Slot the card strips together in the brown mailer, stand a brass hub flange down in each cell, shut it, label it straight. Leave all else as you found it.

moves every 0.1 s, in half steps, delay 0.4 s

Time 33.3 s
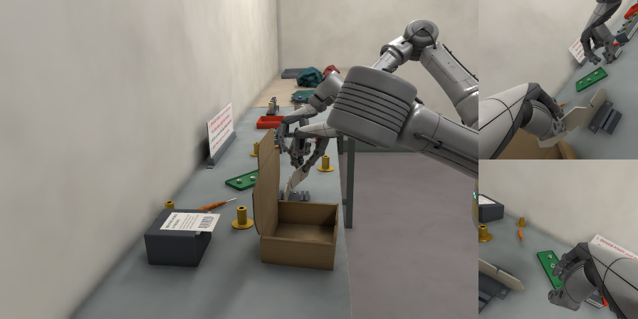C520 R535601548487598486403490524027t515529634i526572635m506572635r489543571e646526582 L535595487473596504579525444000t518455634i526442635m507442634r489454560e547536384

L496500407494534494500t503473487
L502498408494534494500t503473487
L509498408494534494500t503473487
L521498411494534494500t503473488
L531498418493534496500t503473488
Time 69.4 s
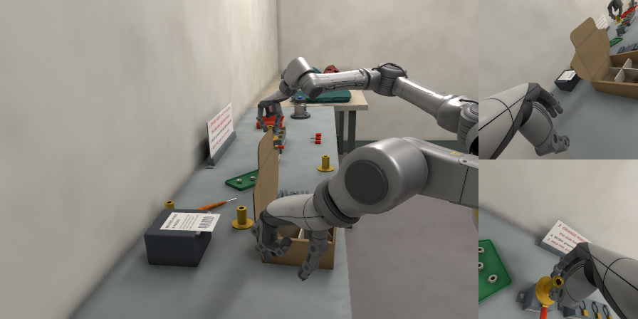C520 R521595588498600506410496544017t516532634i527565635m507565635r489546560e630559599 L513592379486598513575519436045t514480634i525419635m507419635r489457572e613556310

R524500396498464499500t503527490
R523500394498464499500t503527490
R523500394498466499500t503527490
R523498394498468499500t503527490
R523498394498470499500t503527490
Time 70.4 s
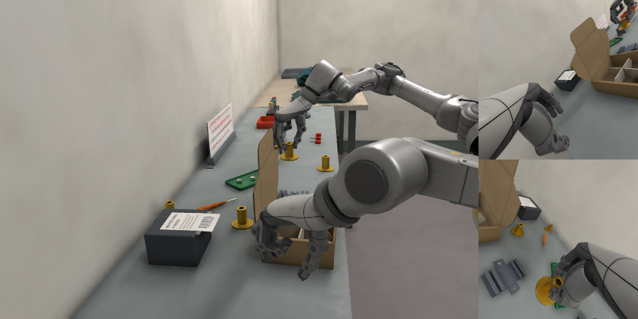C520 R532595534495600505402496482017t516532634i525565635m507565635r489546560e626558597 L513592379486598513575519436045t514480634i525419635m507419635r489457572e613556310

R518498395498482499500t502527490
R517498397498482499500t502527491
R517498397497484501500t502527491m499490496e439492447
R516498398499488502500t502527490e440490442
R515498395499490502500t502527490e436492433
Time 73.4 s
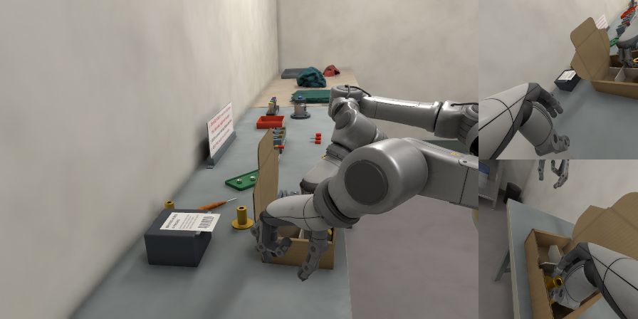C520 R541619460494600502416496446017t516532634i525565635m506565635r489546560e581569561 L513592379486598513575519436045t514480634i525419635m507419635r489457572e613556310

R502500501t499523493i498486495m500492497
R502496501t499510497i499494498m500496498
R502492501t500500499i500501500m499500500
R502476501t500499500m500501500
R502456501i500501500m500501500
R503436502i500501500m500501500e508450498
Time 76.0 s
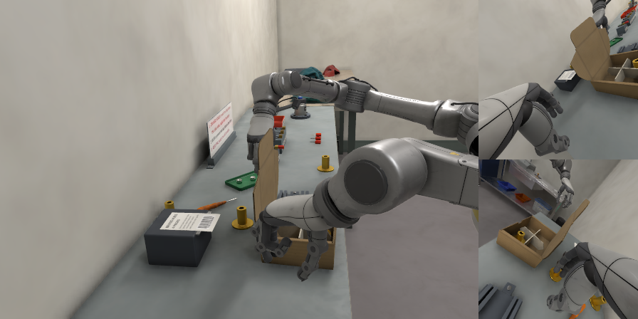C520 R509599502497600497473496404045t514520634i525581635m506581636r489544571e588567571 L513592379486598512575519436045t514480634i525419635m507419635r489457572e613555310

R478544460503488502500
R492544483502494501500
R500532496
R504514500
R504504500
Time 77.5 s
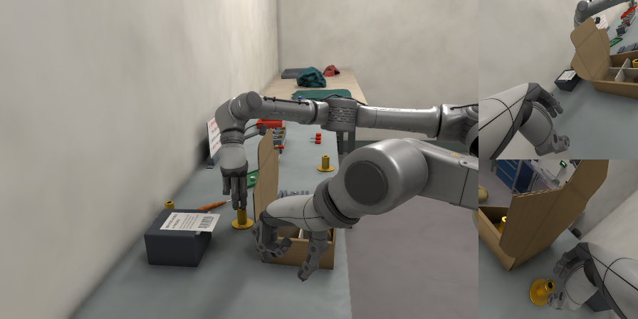C520 R493613480496600497500497400037t514524634i525578635m506576636r489544571e571574539 L513592379486598513575519436045t514480634i525419635m507419635r489457572e613556310

Ri500496500m501500500
Rt501504500i500496500
R503498502t500500499i500495500
Rt500501500i501500500m500499500
Rt501511497i500496499m499494498r500500499
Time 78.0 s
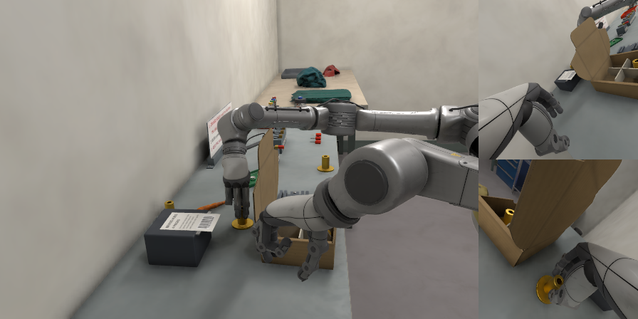C520 R494620480496600497500497400024t515531634i525572635m506569636r489544571e572577541 L513592379486598513575519436045t514480634i525419635m507419635r489457572e613556310

Rt502520494i499493497m499490496r500500497
Rt502516495i499494498m500492497
Rt501517495i498492498m500491497r500500497
Rt501518494i498492497m500490496r500500497
R504496500t502519494i498491497r500500497
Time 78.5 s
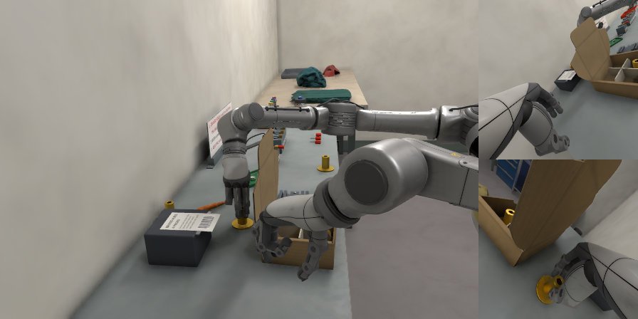C520 R494620480496600497500497400021t516532634i526569635m507569636r489544571e572577541 L513592379486598513575519436045t514480634i525419635m507419635r489457572e613556310

R504486500t502519494r500500497
R503472502t502520493r500501497
R502448501t502521493i499490497m499489496r500501497
R503424502t502522492r500501497
R509404508500502500500t502524491i498489496m499488494r500501498
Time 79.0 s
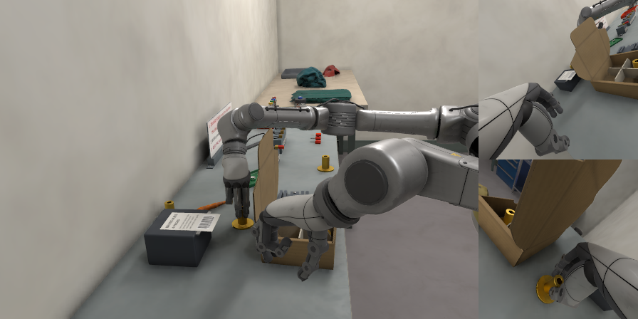C520 R494620480496600497500497400018t516534634i525568635m507568635r489544566e572578541 L513592379486598513575519436045t514480634i525419635m507419635r489457572e613556310

R518404521500506500500t502525490i498488496m500487494e511446509
R532428549500512500500t502525491r500501499e526460555
R551456576500518500500t502525491
R566482586500522500500t502525491
R576494582498524499500t502525491
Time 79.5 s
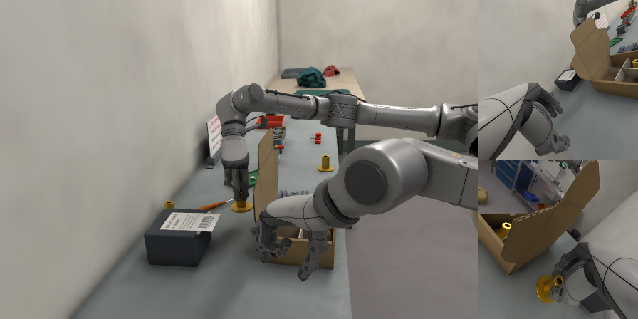C520 R494605481496600497499497400017t516535634i526568635m506568635r489545561e572570540 L513592379486598513575519436045t514480634i525419635m507419635r489457572e613557310

R585498567498524499500t502525491e574502610
R594500549498526499500t502525491e581494600
R601500520501528498500t502525491e580488583
R602502490499528497500t502525491e566480557
R585500453498526499500t502525491
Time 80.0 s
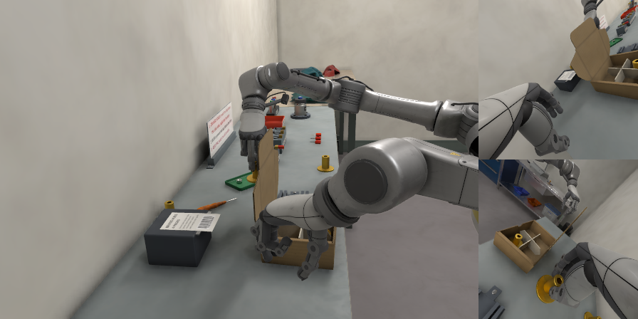C520 R507594498495600498483498402017t516535634i526568635m507568635r489546560e585565565 L513592379486598513575519436045t514480634i525419635m507419635r489457572e613556310

R567500422498526499500t502525491
R547498404498524499500t502525491
R535498399498524499500t501525491
R522498395498524499500t501525491
R512498393500522500500t501525491
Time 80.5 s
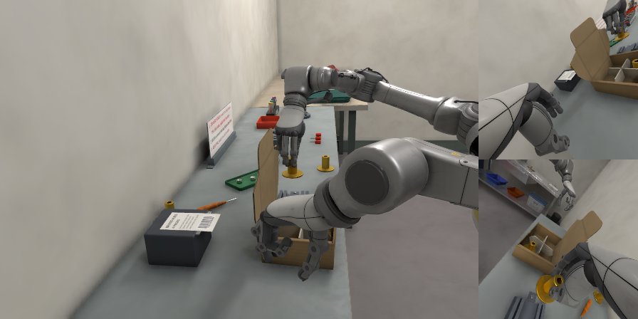C520 R532595500495600500458497409017t516535634i526568635m507568635r489546560e604560585 L514592379486598513575519436045t514480634i525419635m507419635r489457572e613556310

R502498394500522500500t501525491
R497498394499522502500t501525491e442480413
R492498395499524502500t501525491e445480405
R490498398497522501500t501525491e450486404
R490510413497518501500t501525491
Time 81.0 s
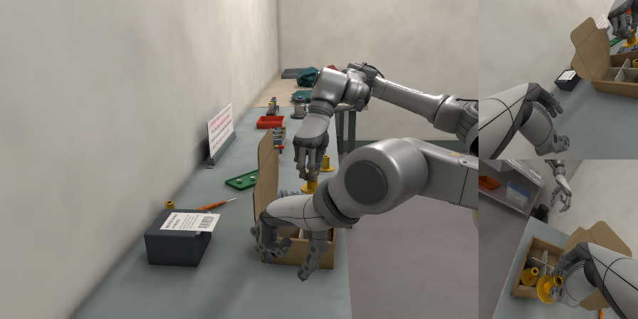C520 R540595472496600501439498421017t516535634i526568635m507568635r489546560e594554573 L513592379486598513575519436045t514480634i525419635m507419635r489457572e613556310

R492520435499514502500t501525491
R495526468499510502500t501525491m499488495
R501522491t501525491
R503512502t501525491
Rt501525491
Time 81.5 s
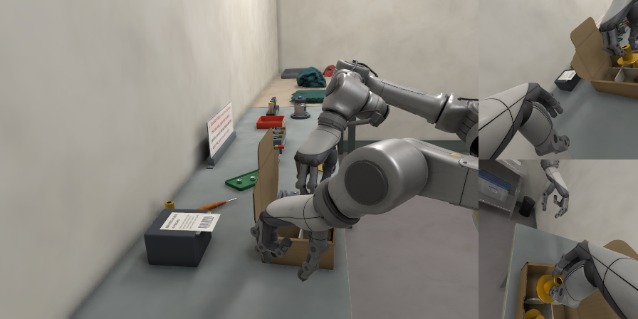C520 R537596445496600501425498434017t516535634i526568635m507568635r489546560e580549548 L513592379486598513575519436045t514480634i525419635m507419635r489457572e613556310

Rt501525491
Rt501524491
R502498501t501524491
R502506501t501524491
R502516501t501525491
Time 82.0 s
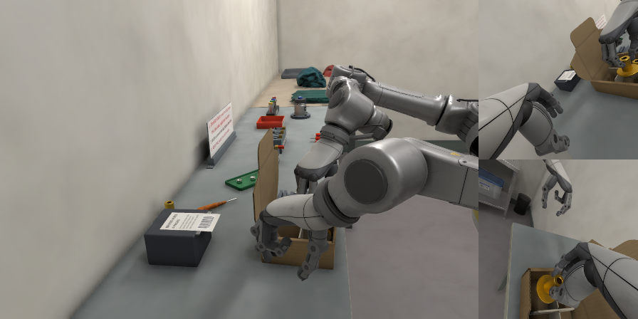C520 R536601440496600501422497438017t516535634i526568635m506568635r489546560e577552544 L513592379486598513575519436045t514480634i525419635m507419635r489457572e613556310

R503530502t500524491
R502538504t500524491
R501544503500498500500t500524491i498487496
R502544501t500524491
R503540502t500524491
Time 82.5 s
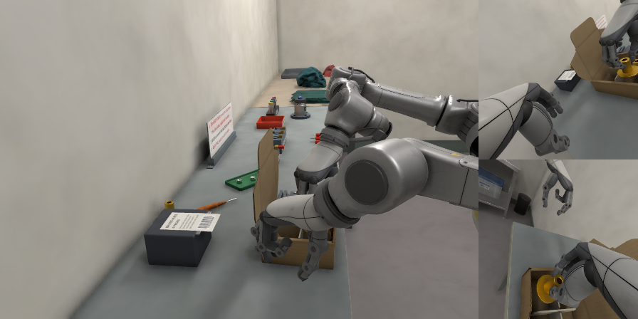C520 R536603440496600501422497437017t516535634i526568635m506568635r489546560e577554544 L513592379486598513575519436045t514480634i525419635m507419635r489457572e613556310

R503534502t500525491
R503524502t500525491e497516498
R503516499t500524491e498506496
Rt500524491e498504496
Rt500524491
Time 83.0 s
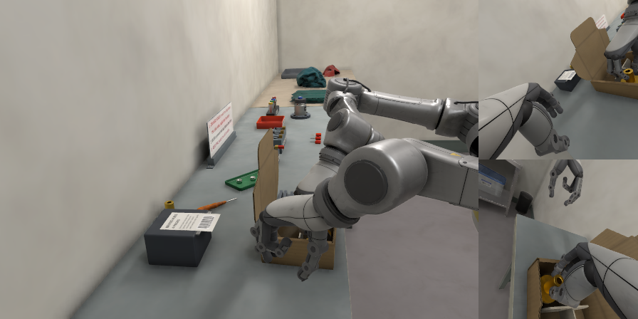C520 R536615440496600501423498437017t516535634i526568635m506568635r489546560e575562544 L513592379486598513575519436045t514480634i525419635m507419635r489457572e613556310

Rt500525491
Rt500525491
Rt499519494i498490497m500491497
R502496504t500506498i499497499m500497499
R502488504t500499500i500501500m500501500
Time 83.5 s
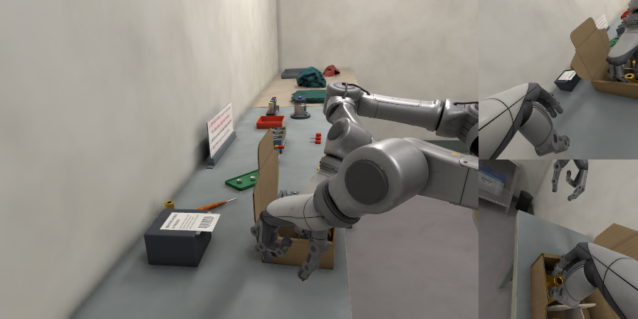C520 R536619440496600501423498437017t516535634i526568635m506568635r489546560e574564544 L513592379486598513575519436045t514480634i525419635m507419635r489457572e613556310

R502468501
R503446499i500501500
R505424503t500500499m500501500
R506414513t500498500i500503500m500503500
R512434548502498501500t499493500i500507500m500507500r500498505
R520462584t498490500i500510500m501509500r500497507e540476574
R524484606501496503500t498490500i500509500m501508500r500498508e550492592
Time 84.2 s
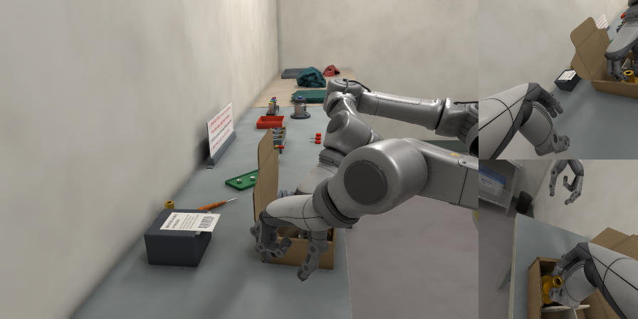C520 R536613440496600501423497437021t516533634i526570635m506570635r489546560e575560544 L513592379486598513575519436045t514480634i525419635m507419635r489457572e613556310

R527496610501494503500i500505500r500499506e557502596
R527500610502494501500r500500504
R528500608503492502500
R527500610505492503500r500500501
R527502610505490503500
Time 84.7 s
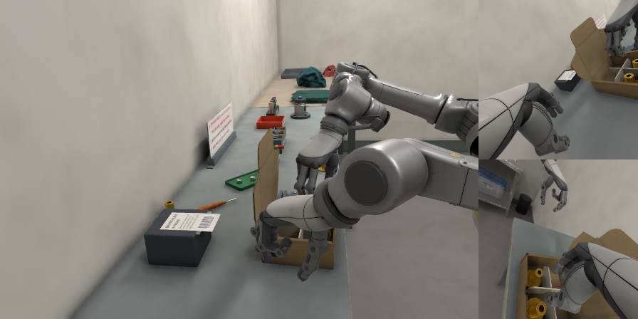C520 R539599455494600501424496435039t514524634i526579635m507579635r489543567e584551558 L513592379486598513575519436045t514480634i525419635m507419635r489457572e613556310

R527502610505488503500
R527500610505488503500e594500568
R528500611505486503500e600500562
R528500611506486506500e601502553
R527500610506484506500e601504546
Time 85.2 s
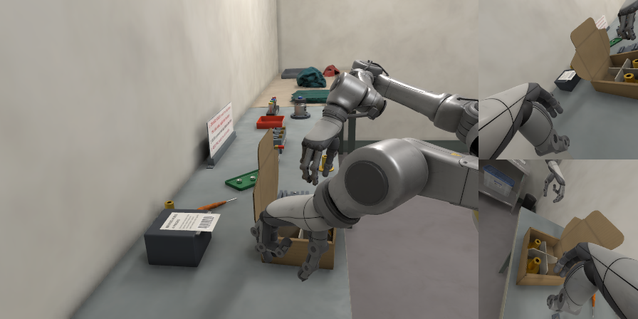C520 R546599484490599503429495430044t514521634i526581635m507581635r489543571e604554583 L513592379486598513575519436045t514480634i525419635m507419635r489457572e613556310

R525500609506482506500e598504537
R525500609506482506500e594502527
R527500610507482507500e591500521
R528500608509480508500
R528500608509478508500
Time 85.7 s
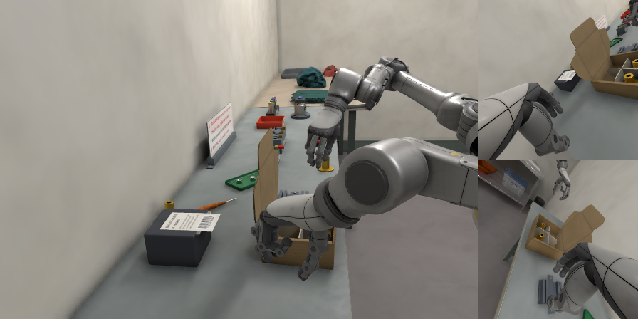C520 R552599514484599506439495421044t514521634i526581635m507581635r489543571e632554599 L513592379486598513575519436045t514480634i525419635m507419635r489457572e613556310

R526500607509476508500
R525500609508476510500
R526502607508476510500
R525510602509476508500
R519532574508482505500
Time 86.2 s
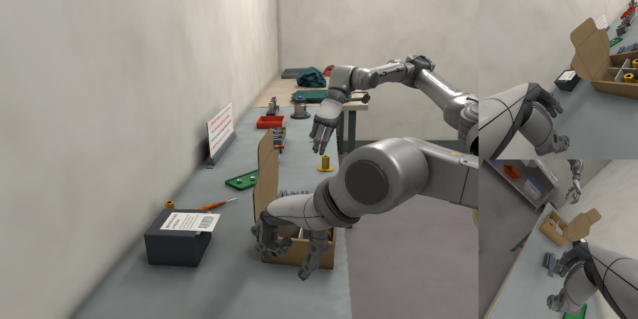C520 R559599543475596508455496411044t514521634i526581635m507581635r489543571e657555604 L513592379486598513575519436045t514480634i525419635m507419635r489457572e613556310

R511552545505490503500
R506550520
R503534507503498499500
R503516499
R501504498500500500500
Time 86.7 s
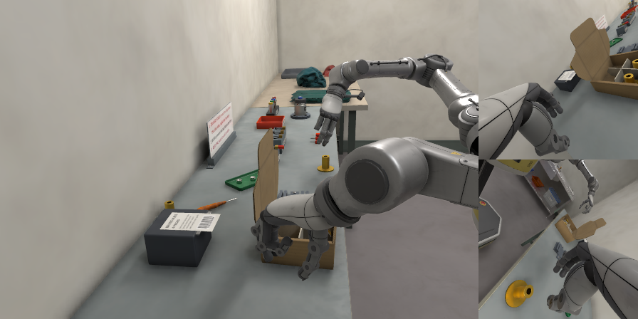C520 R565602569464593508475499403044t514521634i526581635m507581635r489543571e671556604 L513592379486598513575519436045t514480634i525419635m507419635r489457572e613556310

hold
R503498499
R503500499t500502500i500499500m500498500
R508508498t501505500i500495500m500495500
R516520498m500495500
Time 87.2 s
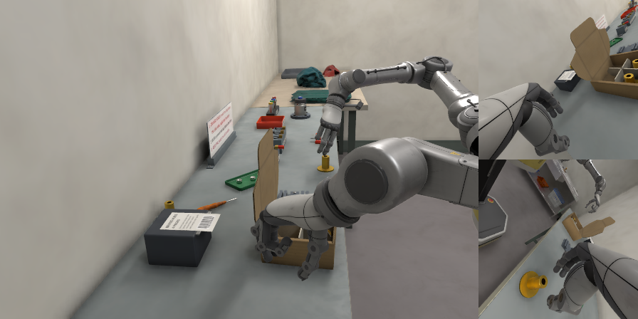C520 R565610572464593508477500403044t514521634i526581635m507581635r489543571e671557605 L513592379486598513575519436045t514480634i525419635m507419635r489457572e613556310

R516532498t501504500i500495500m500495500
R512538500t501503500i500495500m500495500
R507536500t501503500i500495500m500495500
R503526499t501503500i500495500m500495500
R503514499t501503500i500495500m500495500
Rt501504500i500495500m500495500
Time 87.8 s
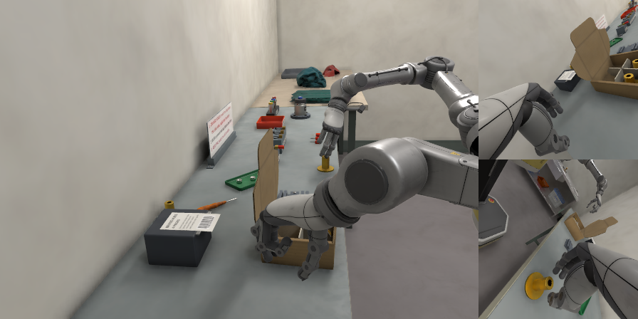C520 R567615571464593508477500403035t514525634i526576635m507576635r489543571e673557605 L513592379486598513575519436045t514480634i525419635m507419635r489457572e613556310

Ri500498500m500495500
Rt501504500i500501500m500500499
Rt500504499i499497499m500497498
Rt501514496i499492498m500493497r500501498
Rt501518494i498489497m499490496r500500497
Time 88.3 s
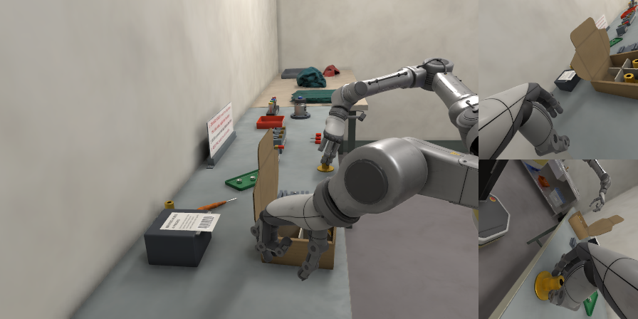C520 R568621571464593508477500403022t515530634i526569635m507568636r489543571e673559605 L513592379486598513575519436045t514480634i525419635m507419635r489457572e613556310

Rt501517494r500500497
Rt501518494i498490497m499490496r500500497
Rt501518494r500500497
Rt501519494r500500497
R501496498t501520494i499490497m500490496r500501497
R501486498t501520494r500501497
